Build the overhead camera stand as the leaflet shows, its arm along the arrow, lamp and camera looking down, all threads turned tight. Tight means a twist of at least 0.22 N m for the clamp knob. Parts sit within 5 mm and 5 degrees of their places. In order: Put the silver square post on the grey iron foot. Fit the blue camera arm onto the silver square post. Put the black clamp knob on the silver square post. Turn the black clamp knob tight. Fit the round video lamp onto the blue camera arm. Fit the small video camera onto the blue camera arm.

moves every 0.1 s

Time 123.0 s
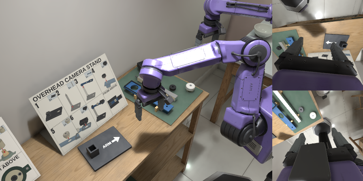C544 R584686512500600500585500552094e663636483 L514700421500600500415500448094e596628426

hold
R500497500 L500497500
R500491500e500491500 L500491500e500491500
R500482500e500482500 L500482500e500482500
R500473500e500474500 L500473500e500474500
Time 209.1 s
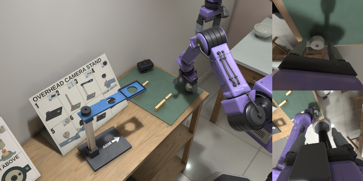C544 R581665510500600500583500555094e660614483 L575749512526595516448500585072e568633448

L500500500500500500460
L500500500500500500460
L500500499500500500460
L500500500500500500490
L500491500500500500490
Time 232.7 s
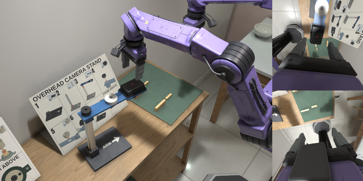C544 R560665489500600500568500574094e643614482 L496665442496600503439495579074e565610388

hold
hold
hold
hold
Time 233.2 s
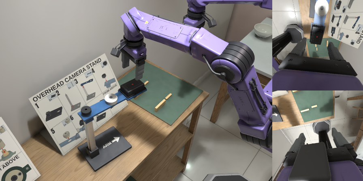C544 R560665489500600500568500574094e643614482 L496665442496600503439495579074e565611388

done
